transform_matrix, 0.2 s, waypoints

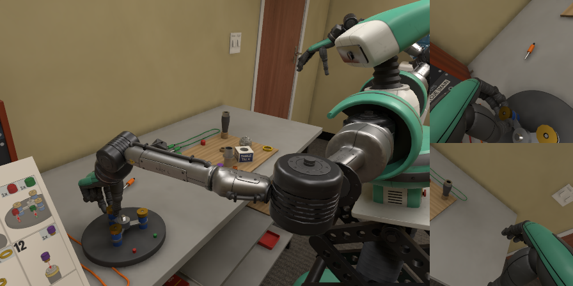R 395 -376 300, 0 0 -100, 100 0 0, 96, tips 15 -12 123, 21 106 124, 4 106 125, -13 107 122, -28 104 102. L 536 554 65, 1 0 -100, -98 18 -1, 14, tips 19 -30 124, 24 -63 126, 6 -56 124, -10 -43 56, -22 -42 51. Base. Camera 21 890 496, 51 -76 -40, -82 -57 4
right matrix: 0.000 1.000 0.000 0.395 1.000 0.000 -0.001 -0.376 -0.001 0.000 -1.000 0.300; gripper: 0.096; thumb: 0.015 -0.012 0.123; index: 0.021 0.106 0.124; middle: 0.004 0.106 0.125; ring: -0.013 0.107 0.122; little: -0.028 0.104 0.102
left matrix: -0.183 -0.983 0.007 0.536 -0.983 0.183 -0.001 0.554 0.000 -0.008 -1.000 0.065; gripper: 0.014; thumb: 0.019 -0.030 0.124; index: 0.024 -0.063 0.126; middle: 0.006 -0.056 0.124; ring: -0.010 -0.043 0.056; little: -0.022 -0.042 0.051
base: 0.000 0.000 0.000

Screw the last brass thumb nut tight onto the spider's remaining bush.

right matrix: 0.000 1.000 0.000 0.396 1.000 0.000 0.000 -0.377 0.000 0.000 -1.000 0.300
left matrix: -0.156 -0.988 0.009 0.537 -0.988 0.156 0.000 0.553 -0.001 -0.009 -1.000 0.066; gripper: 0.000; thumb: 0.009 -0.060 0.111; index: 0.021 -0.043 0.118; middle: 0.006 -0.047 0.119; ring: -0.011 -0.043 0.055; little: -0.021 -0.041 0.052
base: 0.000 0.000 0.001
